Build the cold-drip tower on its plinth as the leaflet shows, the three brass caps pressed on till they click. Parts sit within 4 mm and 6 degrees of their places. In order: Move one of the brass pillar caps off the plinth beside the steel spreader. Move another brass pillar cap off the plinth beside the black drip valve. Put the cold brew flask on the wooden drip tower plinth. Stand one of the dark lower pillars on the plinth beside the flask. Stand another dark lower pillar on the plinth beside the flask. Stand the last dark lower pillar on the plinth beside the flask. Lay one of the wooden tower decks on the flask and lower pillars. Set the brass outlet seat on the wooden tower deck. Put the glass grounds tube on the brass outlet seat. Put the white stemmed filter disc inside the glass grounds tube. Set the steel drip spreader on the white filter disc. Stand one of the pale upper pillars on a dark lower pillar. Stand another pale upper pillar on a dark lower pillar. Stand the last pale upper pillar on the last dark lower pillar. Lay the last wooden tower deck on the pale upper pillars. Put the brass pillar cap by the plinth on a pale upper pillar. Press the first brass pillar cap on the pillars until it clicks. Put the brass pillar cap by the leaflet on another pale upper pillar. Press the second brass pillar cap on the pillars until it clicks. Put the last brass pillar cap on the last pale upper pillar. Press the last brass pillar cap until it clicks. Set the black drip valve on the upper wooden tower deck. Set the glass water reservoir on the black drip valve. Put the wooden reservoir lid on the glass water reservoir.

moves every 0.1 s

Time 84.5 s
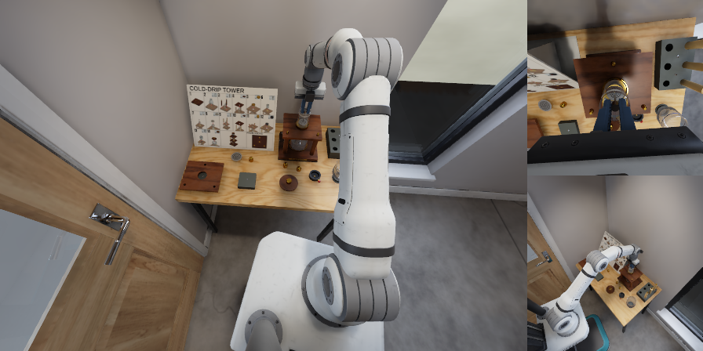C559 R546654421500600499600500492012e546555337

R500506500
R500502499
hold
R500499500
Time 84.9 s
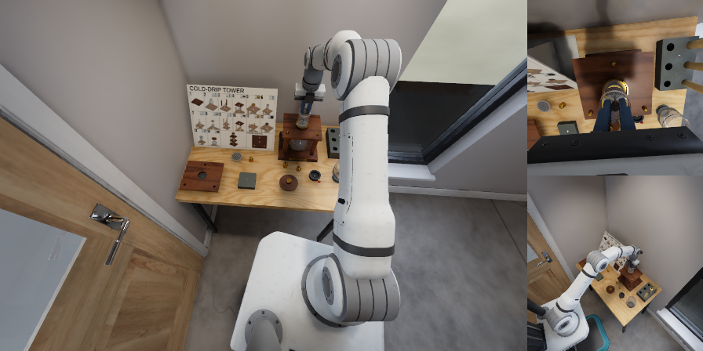C559 R546655421500600499600500492012e546555338

R500500500500500500506
R500500500
hold
hold
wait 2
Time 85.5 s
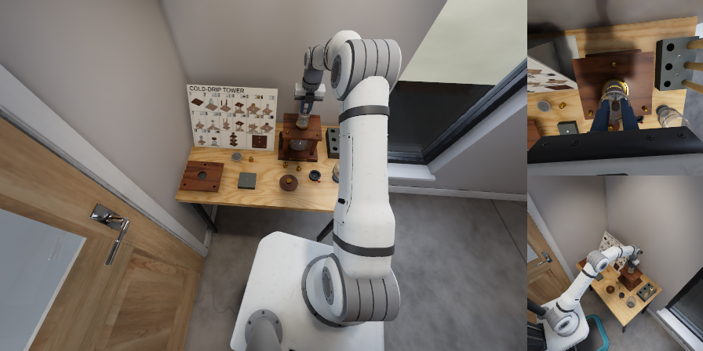C559 R546655421500600499600500492018e546555338

R497485499
R491472498500499500500
R474472494500498500500
R457481491500498500540
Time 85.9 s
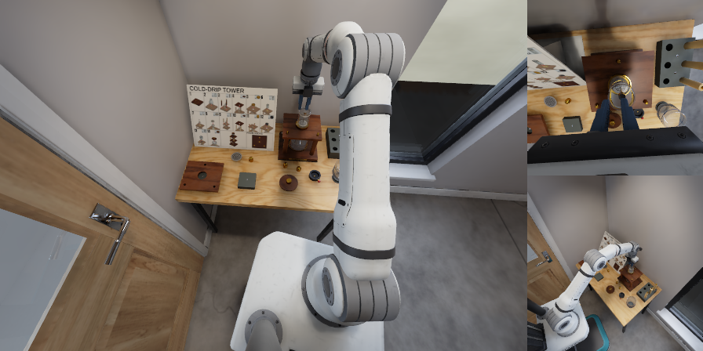C559 R540647420500600499600500493018e544551335

R449496489500497500540
R448509489500496500540
R452523489500495500540
R457533490500495501538
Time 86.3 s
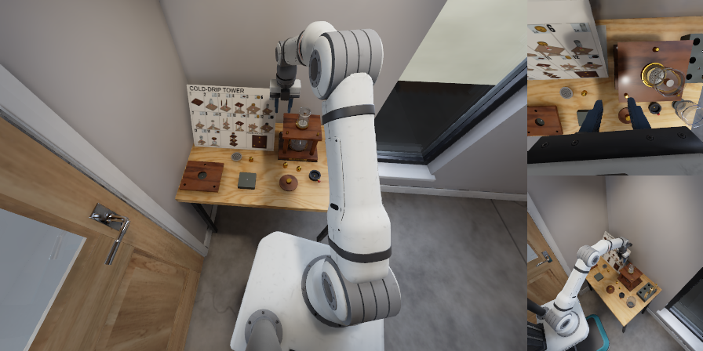C559 R519650416501600499600499499045e533550333

R462539490500495501500
R465541491500495500500
R465543492500495500500
R465543492500495501500
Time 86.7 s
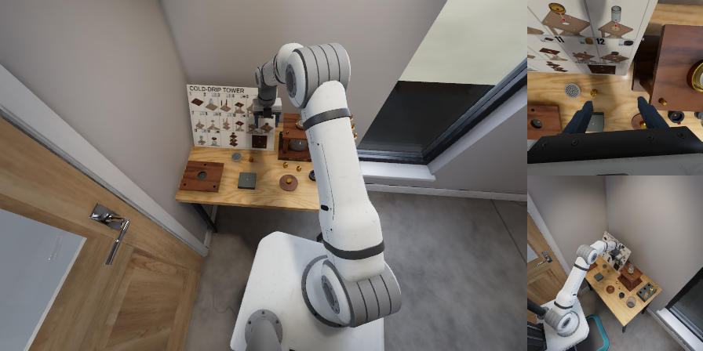C559 R503667411501600499600499506074e524558337

R465542492500495501500
R463540492500495500500
R460537491500495500500
R458535491500496500500
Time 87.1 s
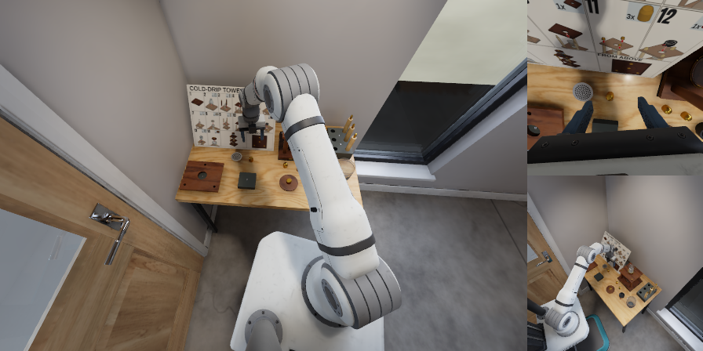C559 R486685408501600499599500514074e514569340

R458535490500497501500
R461536490500497501500
R469535491
R477530493
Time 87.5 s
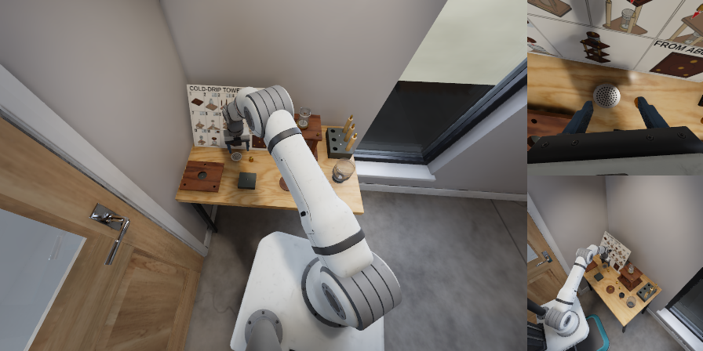C559 R470701404500600498598500518074e503582341

R488517496
R496505498
hold
hold
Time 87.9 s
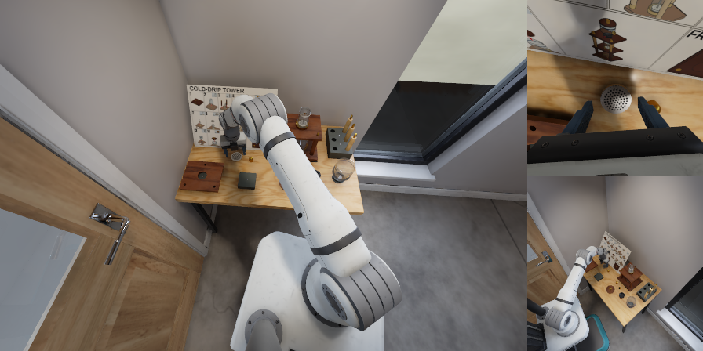C559 R467705403500600499598500518074e501586341

R501507501
R502513501
R501514500
R500510500
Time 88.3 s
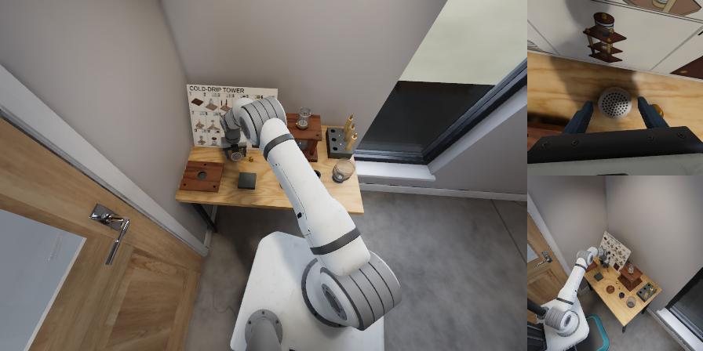C559 R467710403500600499598500518074e501589342

R500506500
R500502500
hold
R500499500500500500478
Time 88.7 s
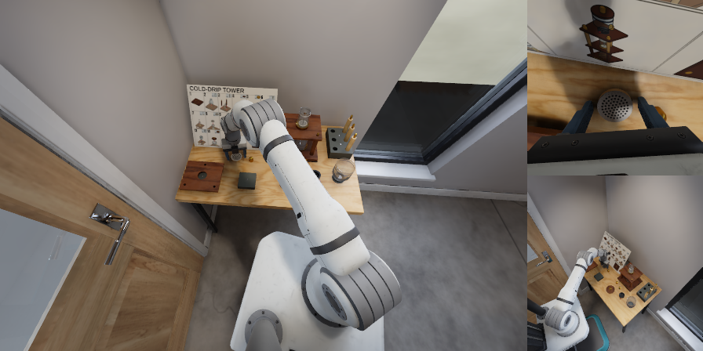C559 R467711403500600499598500518074e501591342

hold
hold
hold
hold
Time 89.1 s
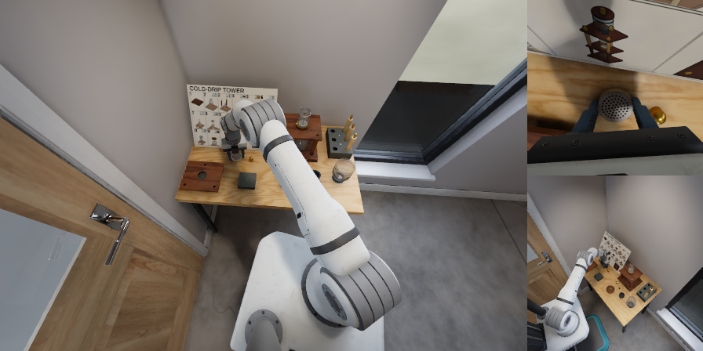C559 R467711403500600499598500518054e501591342

hold
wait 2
R503484500
R508467501500501500500
R516455504501503500500
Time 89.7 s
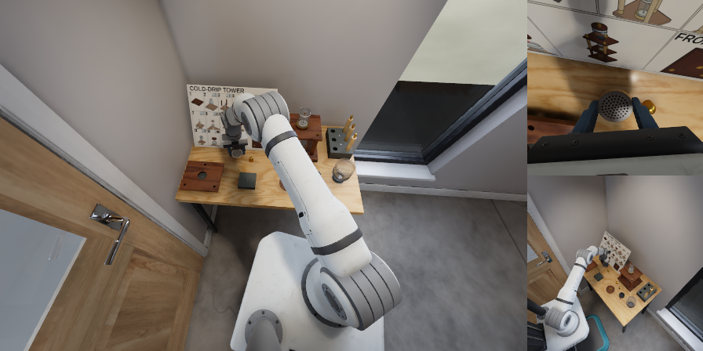C559 R470702403500600499599500517054e502585341

R524454505500503500500
R529455507500504500500
R533456508500504499500
R535458508500504499500
